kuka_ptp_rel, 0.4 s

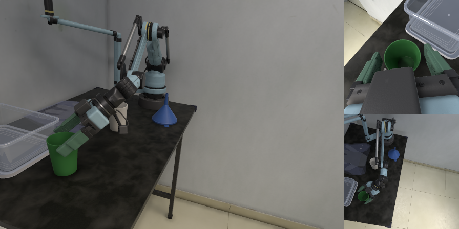R joints 35 52 124 -46 63 67, 414 -457 95, 0 -79 -62, -100 0 0, 94. Camera 973 -476 402, -79 48 -38, 49 87 10

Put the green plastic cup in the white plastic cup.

PTP_REL {A1 0.04, A2 0.26, A3 0.02, A4 0.01, A5 -0.03, A6 -0.01}
GRIP(60.0)
